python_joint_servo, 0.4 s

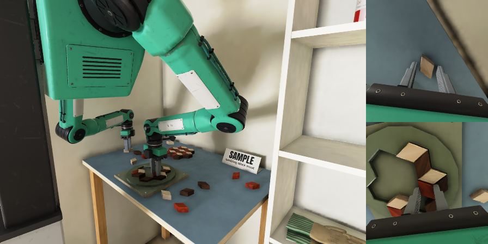R joints 51 0 -108 90 -130 77 -86, 324 125 45, 0 0 -100, 13 -99 0, 28. L joints -6 18 29 92 18 -94 113, 375 556 29, 0 0 -100, 65 76 0, 42. Torso joints 898. Camera -94 -607 452, 60 77 -21, 79 -62 0
right.servo_j([0.894, -0.005, -1.878, 1.572, -2.274, 1.338, -1.501])
right.gripper.move(0.028)
left.servo_j([-0.110, 0.306, 0.507, 1.601, 0.319, -1.646, 1.968])
left.gripper.move(0.042)
torso.move(0.898)

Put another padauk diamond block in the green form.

right.servo_j([0.894, -0.001, -1.879, 1.577, -2.276, 1.337, -1.500])
right.gripper.move(0.000)
left.servo_j([-0.110, 0.305, 0.506, 1.598, 0.318, -1.643, 1.967])
